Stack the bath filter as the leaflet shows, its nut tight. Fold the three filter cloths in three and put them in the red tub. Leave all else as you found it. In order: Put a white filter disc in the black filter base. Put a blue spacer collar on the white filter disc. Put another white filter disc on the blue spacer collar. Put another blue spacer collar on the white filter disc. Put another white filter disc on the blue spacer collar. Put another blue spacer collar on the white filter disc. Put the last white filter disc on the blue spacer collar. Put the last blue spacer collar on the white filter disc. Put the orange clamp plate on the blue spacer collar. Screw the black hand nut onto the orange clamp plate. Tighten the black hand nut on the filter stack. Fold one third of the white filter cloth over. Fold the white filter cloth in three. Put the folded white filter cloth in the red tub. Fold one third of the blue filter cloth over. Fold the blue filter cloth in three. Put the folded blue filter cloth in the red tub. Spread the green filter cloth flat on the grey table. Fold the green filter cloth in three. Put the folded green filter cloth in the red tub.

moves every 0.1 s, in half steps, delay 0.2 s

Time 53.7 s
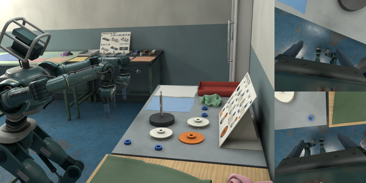C518 R462631575500600499486499401110e396585540 L476643676500600501486501401110e426600732

hold
E500510
E501535
E502568
E502597
E502610
E502602
E502573
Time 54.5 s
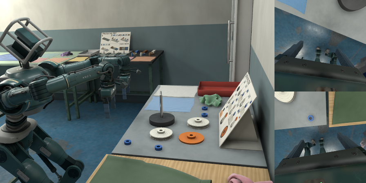C518 R462631575500600499486499401110e396585540 L476643676500600501486501401110e426600732

hold
hold
hold
hold
hold
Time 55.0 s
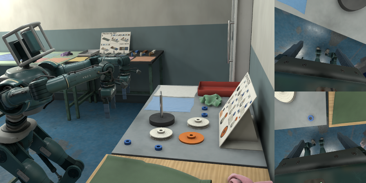C518 R462631575500600499486499401110e396585540 L476643676500600501486501401110e426600732

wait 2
E500490
E500465
E500432
E500405
E500396
E500410
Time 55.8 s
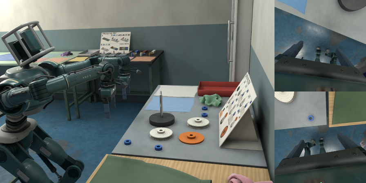C518 R462631575500600499486499401110e396585540 L476643676500600501486501401110e426600732

E500441
hold
hold
hold
hold
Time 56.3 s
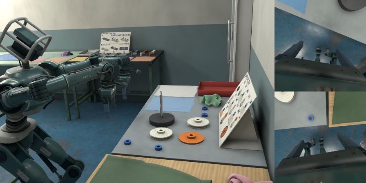C518 R462631575500600499486499401110e396585540 L476643676500600501486501401110e426600732

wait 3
B504503499
B512508497
B521515494
B529521492
B536525490
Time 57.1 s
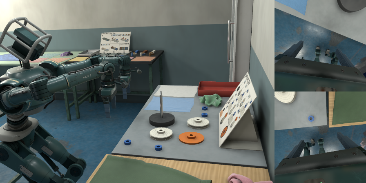C518 R464631576500600499485499401110e400585541 L479643677500600501486501401110e432600733

B542529488
B547533486
B551535485
B552536485
B552536486
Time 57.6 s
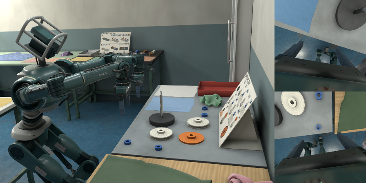C518 R484631582500600499481499402110e419585551 L503643682500600501481501402110e460600741

B551535486
B549534486
B543531487
B538527489
B532522491
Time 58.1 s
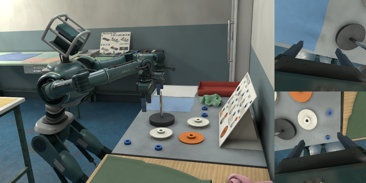C518 R510631588500600499476499403110e443585560 L534643688500600501476501403110e493600748

B524516494
B515511496
hold
hold
hold
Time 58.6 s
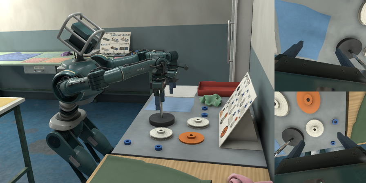C518 R523631591500600499473499404110e453585564 L550643690500600501474501403110e507600751

hold
hold
hold
hold
R500502500501496498460 L507502496499502496460
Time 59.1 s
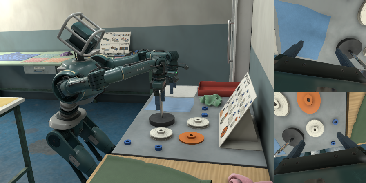C518 R523631591500600499473499404110e453585564 L549643690500600501474501403110e507600751

R501506502500492494460 L516506490496504493460
R501512502501488487460 L528510480492508486460
R501514504503482481468 L538512473490510480463
R499516504504480478500 L546514469489514474500
R499518504504478478500 L549516466486514473500
R499520504504476478500 L551516466486514473500
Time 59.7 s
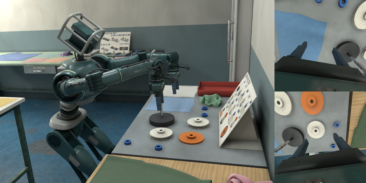C518 R523634591511599501484503401076e448588559 L556645685512599495468499405077e508602750

R499518504504476476500 L551514466486514473500
R499518504504476476500 L551516466486514473500
R500516506504476476500 L549514466486514473500e501514498
R500518506502478477500 L549514466486514473500
R499518504503478479500 L549512466486514473500
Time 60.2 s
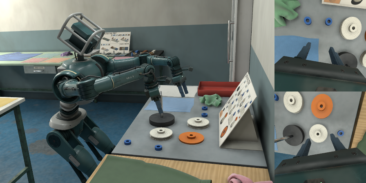C518 R523639593530595509507507401066e439594552 L569649676533592480455497411062e508606749

R500516506504476478500 L549514466486514473500
R500516506504476478500 L549514466486514473500
R498518507504476476500e464518483 L547516467487512475500
R498518507504476476500 L545520467488512478500
R498516507504476478500 L542532470491508484500
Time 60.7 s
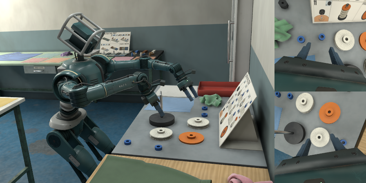C518 R522643595545587520529507405066e431600547 L582653667551579464443499418062e509613746

R498518507504478478500 L538542471495504489500
R498518507504478478500 L530546473498502494500
R498522509503478479500 L525546479
R503530512502484485500 L519536485
R506540515501488489500 L514526490
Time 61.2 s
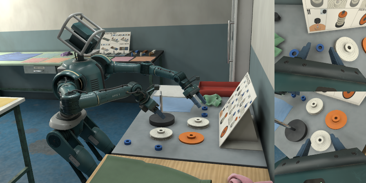C518 R522648597556576534550502413066e423605544 L592662659556571458439501421062e509620737

R511548518 L507512494
R512550520501498498500
R510540516
R506526509
R503514503
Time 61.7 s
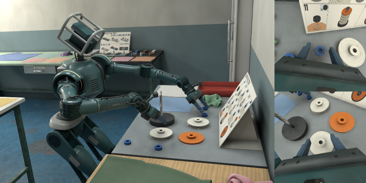C518 R523658601558571539556499417066e425610544 L594667657556571458439501421062e509622733

hold
R500500500
hold
R500500500
R500504500 L499506498
R500512500 L499512498498500501500
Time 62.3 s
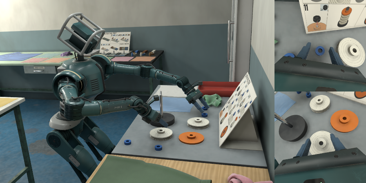C518 R524661602559571539556499417066e427611545 L594666657556571458439501421062e509622733

R498520501 L499520496e499504496
R497528503 L499524496
R497530503501498502500 L498524494498502501500
R498528501 L499524498
R498524501e504498501 L500518500
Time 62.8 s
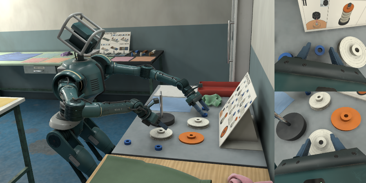C518 R524667602558571539557500418066e427613545 L594671656556571456439500421062e509623732

R498518501e502500501 L500510500
R500512500e502504501
R500508500
hold
hold
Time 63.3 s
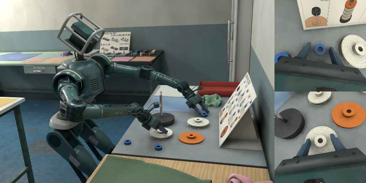C518 R523671602557572540557500418066e428614545 L594674656555571456438499421062e509625731

R500500500500500500496 L500500500500500500496
hold
R500502500500500500496 L500500500500500500496
R500500500500500500496 L500500500500500500496
R500500500500500500496
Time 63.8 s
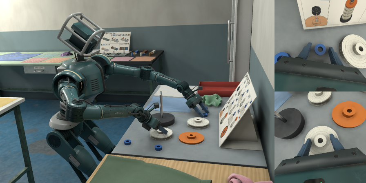C518 R523671602558571540557500418060e428614545 L594674656556570456438499421058e509625731

R500500500500500500496 L500500500500500500496
R500500500500500500496 L500500500
R500500500500500500496 L500500500500500500496
R500500500500500500496
R500500500500500500496 L500500500500500500496
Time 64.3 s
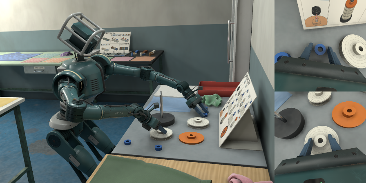C518 R523671602558571540557500418050e428614545 L594674656556570456438499421046e509625731

R500500500500500500496
R500500500500500500496 L500500500500500500496
R500500500500500500496
R500500500500500500496 L500500500500500500496
R500500500500500500496
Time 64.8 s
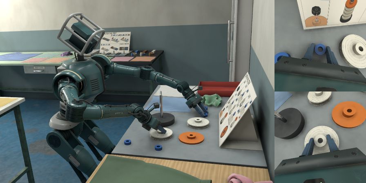C518 R523671602558571540557500418040e428614545 L594674656556571456438499421038e509625731

L500500500500500500496
R500500500500500500496
L500500500500500500496
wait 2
R500494500 L500494500
R500486500 L500488500
R501472502 L499474502
R501460504 L495464505
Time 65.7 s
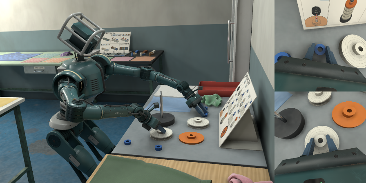C518 R523670602557572540557500418039e428613545 L594673656556571456438499421035e509624732

R501444510 L485454514500504500500
R500430516 L473448522500506500500
R500418525 L464440535502508499500e493470568
R501412529 L455438539502510499500e491464573
R504408530499500498500 L452438544500510500500
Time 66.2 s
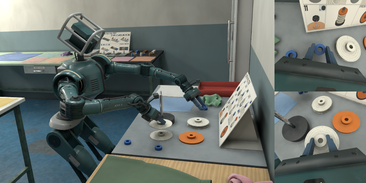C518 R524655606558572540557500418039e428609545 L589661661555570455436500423035e509619742

R502410531e517464508 L450440545501510502500
R503408528e517460510 L447440541501512502500
R502412531e520458513 L443446536500512500500
R504424536 L438462531500512500500
R506436546 L433468526500512500500
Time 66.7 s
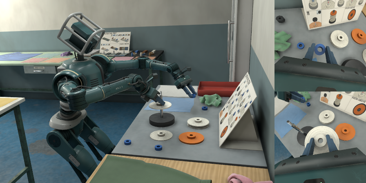C518 R525632613558571539557499418039e432599547 L575646672550571450429501430035e504612761

R507460558 L427474522501512502500
R508480568 L424478518501514502500
R509496578 L424480518501514502500e469486548
R510500582 L424480518500514500500
R509504580 L422480519500512500500
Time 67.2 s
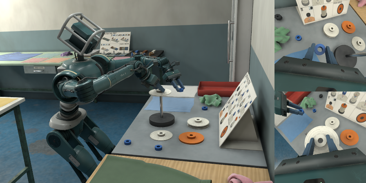C518 R527622629558571539556499417039e443593554 L557639678544571445422501438035e496609774

R510504574502502499500 L422480519501512502500
R506508561e536486534 L424480516501514502500
R504510545 L425482512500514500500
R502508522 L428486503500512500500
R502508508 L430490494500512500500
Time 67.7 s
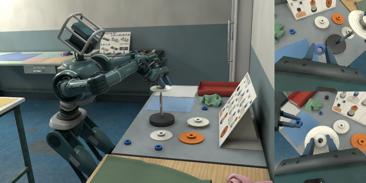C518 R529624646558571539556500417039e453589563 L537634683538571440415501447035e488607784

L435496480500512500500
L437498474500510500500
L440500471501510502500
L445500473499510502500
L457500480
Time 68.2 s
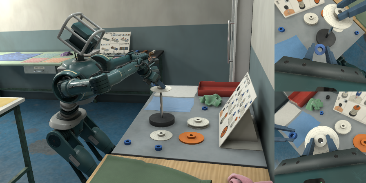C518 R529625647558571539556500417039e454590564 L519632678532571437410501456035e486607785

L472500487500504500500
L488500493
L497500497
hold
hold
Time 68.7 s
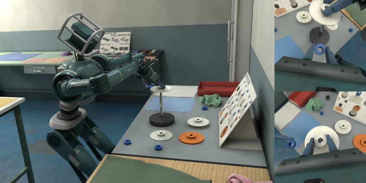C518 R529625647558571539556500417039e454590564 L513632675530571436409501459035e488607784

R499500498
R499502498
R497506497
R497510497
R497512497500498500500
R499514498
R499516498
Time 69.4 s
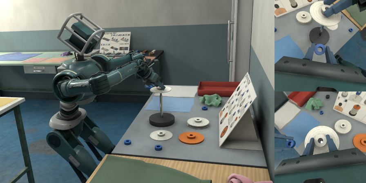C518 R528627647558571539556500417039e454591563 L513632675530571436409501459035e488607784

R499516498
R500518500
R500516500
R500512500
R500506500
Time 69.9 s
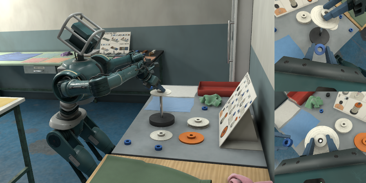C518 R528631646558571540557500418039e454593562 L513632675530571436409501459035e488607784

hold
hold
R500500500
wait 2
R500502500
R500504500
R500508500
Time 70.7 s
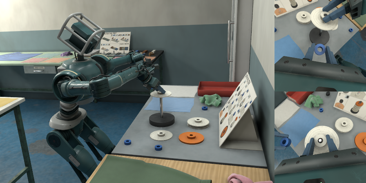C518 R528632646558571540557500418039e454594562 L513632675530571436409501459035e488607784

R500512500
R498514501500502500500
R498516501
R500522500
R500528500
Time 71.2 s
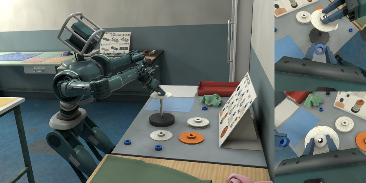C518 R528635646558571539556500417039e454595562 L513632675530571436409501459035e488607784

R499536498
R499540498e502514499
R500542500
R500544500
R500544500
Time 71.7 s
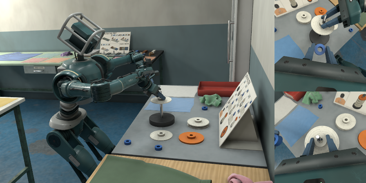C518 R528643646558571539556500417039e455598562 L513632675530571436409501459035e488607784

R499544498
R499542498
R499544498
R499544498
R501542498
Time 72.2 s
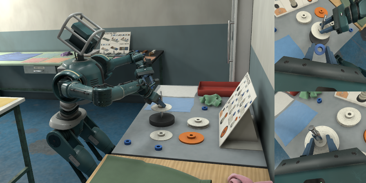C518 R528655646558571540557500418039e456606562 L513632675530571436409501459035e488607784

R501538498e503516503
R499534498
R499526498
R499520498
R501512498
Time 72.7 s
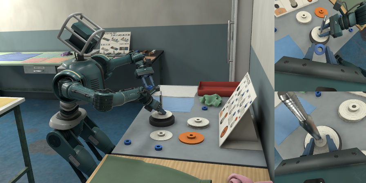C518 R528665646558571540557500418039e456610562 L513632675530571436409501459035e488607784

R501508498
hold
hold
hold
R499500496498502499527
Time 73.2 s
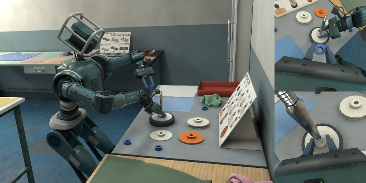C518 R528668646558571540557500418039e456612562 L513632675530571436409501459035e488607784

hold
R500498500500500500500
hold
hold
hold
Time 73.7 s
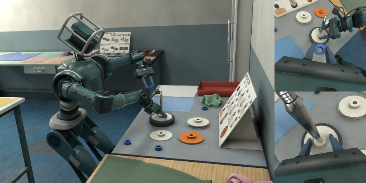C518 R528668646558571539556499417066e456612562 L513632675530571436409501459035e488607784

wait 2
R495496497 L503496495
R490490494 L507492486e511488489
R482480488 L512484474
R479472483 L515480465
R475470478 L518476460
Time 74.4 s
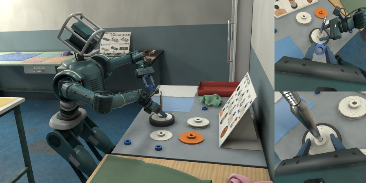C518 R526666645558571539556499417066e455611561 L514631673530571436409501459035e490605781

R477474469 L520474457
R485484450 L520472457
R493496436 L520474457
R500508421 L520478457
R506514414498498501500 L520484459
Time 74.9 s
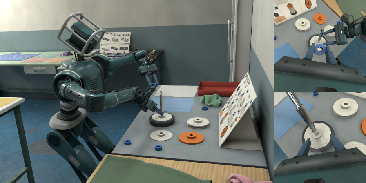C518 R521660634558571539556500417066e445608553 L519624662530571436409501459035e499602770

R507518409 L519492462498500499500
R507516409 L517500462
R506518414 L517506464498502501500
R506516422 L515506465
R505512441 L514508467
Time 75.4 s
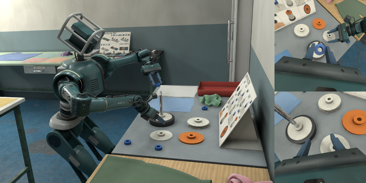C518 R522664613558571539557499418066e434608547 L524622652530570436409501459035e503601762

R504506462e488486495 L513506470e509502481
R501504481 L513504478e507494479
L508502485e505494486
Le502498493
R500502500 L499502498
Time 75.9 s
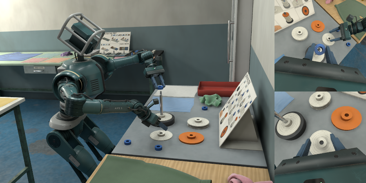C518 R523666602558571539556499417066e428607545 L527624645529570435409500459035e506600754

L500500500
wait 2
R500504500 L500502500
R500510500 L501504498
R500520500 L501508498
R500526500502500501500 L501512498
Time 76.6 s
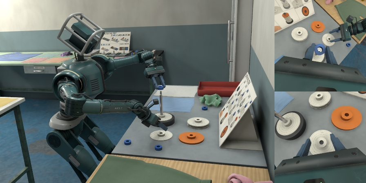C518 R523667602558571539556499417066e428607545 L527624644529570435409500459035e506601753

R501528502 L499518498
R501524502 L499522498502500499500
R500520500 L500524500
R499516498 L500524500
R500512500 L501522502
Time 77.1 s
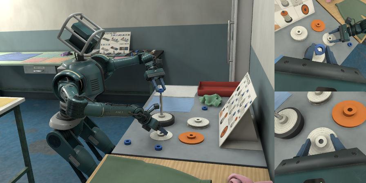C518 R523673602558571540556500417066e429610546 L528629644529571436409501459035e507603753

R500508500 L500520500
L500518500
R500502500500500500496 L500518500
L501522502
R500500500500500500496 L500528500
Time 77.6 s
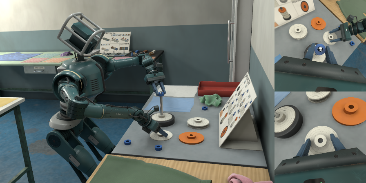C518 R523675602558571540556500417062e430611546 L528634644529571436409501459035e507606753

L500536500
R500500500500500500496 L500542500
L501544502
R500500500500500500496 L500544500
L500546500e499516502
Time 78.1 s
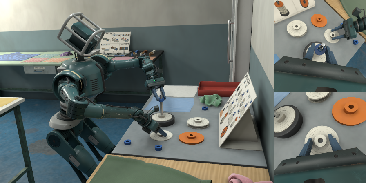C518 R523675602558571540556500417054e430611546 L528643644529571436409501459035e507610754

R500500500500500500496 L500546500
L501544502
R500500500500500500496 L500546500
L500540500
R500500500500500500496 L500536500
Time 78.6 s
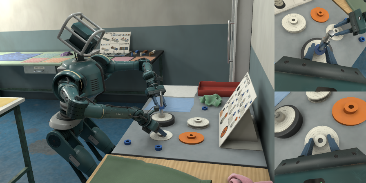C518 R523675602558571540556500417042e430611546 L528654644529571436409501459035e506615754

L501526502
R500500500500500500496 L500522500
L500514500
R502500499500500500496 L500508500
L500502500
